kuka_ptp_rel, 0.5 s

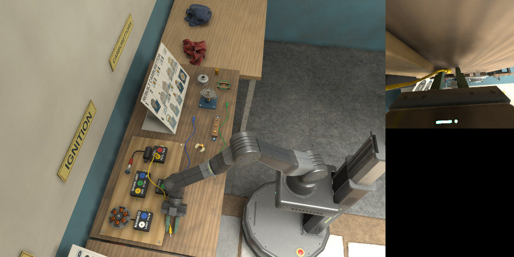R joints -19 59 59 62 58 76, 648 337 15, 1 81 -59, -100 1 -1, 28. Torso joints 412. Base. Camera 454 674 1420, 12 -53 -84, -98 -18 -3

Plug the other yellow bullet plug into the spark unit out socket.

PTP_REL {A1 -0.07, A2 0.11, A3 -0.14, A4 -0.10, A5 -0.07, A6 0.16}
GRIP(0.0)
